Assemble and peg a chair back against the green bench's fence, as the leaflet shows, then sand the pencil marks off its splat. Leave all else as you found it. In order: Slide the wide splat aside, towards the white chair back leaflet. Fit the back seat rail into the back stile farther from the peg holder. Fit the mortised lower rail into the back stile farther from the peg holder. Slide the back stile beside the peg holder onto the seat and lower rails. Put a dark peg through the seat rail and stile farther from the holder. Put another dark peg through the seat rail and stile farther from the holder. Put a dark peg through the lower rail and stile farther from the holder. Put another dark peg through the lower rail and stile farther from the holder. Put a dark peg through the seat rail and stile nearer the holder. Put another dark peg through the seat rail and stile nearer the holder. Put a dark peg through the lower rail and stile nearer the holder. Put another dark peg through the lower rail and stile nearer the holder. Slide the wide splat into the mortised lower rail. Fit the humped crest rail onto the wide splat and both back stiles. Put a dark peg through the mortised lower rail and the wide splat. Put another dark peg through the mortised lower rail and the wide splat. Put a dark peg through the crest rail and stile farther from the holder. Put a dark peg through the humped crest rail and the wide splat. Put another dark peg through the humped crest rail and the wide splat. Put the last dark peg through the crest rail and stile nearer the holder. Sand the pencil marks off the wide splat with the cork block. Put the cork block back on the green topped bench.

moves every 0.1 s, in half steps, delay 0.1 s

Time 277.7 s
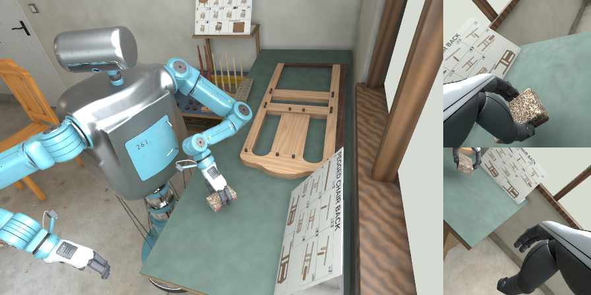C540 R381677341500600500597500476064t515507624i521586625m505586625e293623376 L465698410500600500433500575050t517484624i524420625m506417625e491663488

L396500411499514498500e432506396
L396500411499514498500e428496401
L395500412498514501500e436476401
L399502415498512501500t502458486e434470409
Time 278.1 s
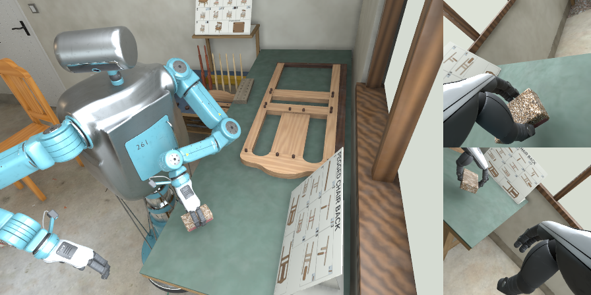C540 R381677341500600500597500476064t515507624i521586625m505586625e293623376 L443698392501600500442500581050t517484624i524420625m506417625e477665465

L409506422498510501500e428478426
L434528444498508501500e440494459
L464548469498506501500e457516491
L488554489
